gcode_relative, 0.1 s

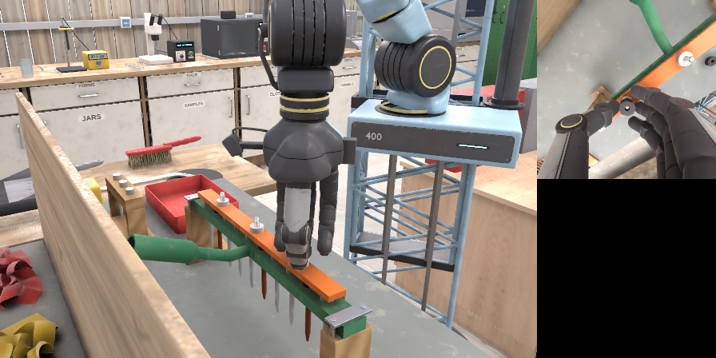R 667 -49 179, 0 0 -100, -98 -21 0, 23, tips 0 -23 176, 30 14 176, 0 23 179, -30 15 176. Camera 1210 144 495, -85 -38 -36, -40 92 -1

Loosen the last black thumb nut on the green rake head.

G91 G1 X0.0 Y0.0 Z0.0 A0.0 B0.0 C-0.8 S23.1
M100 (thumb) 0.0 -3.1 1.1
M100 (index) 0.0 1.9 0.0
M100 (middle) 0.0 3.0 1.0
M100 (ring) 0.0 1.8 0.0
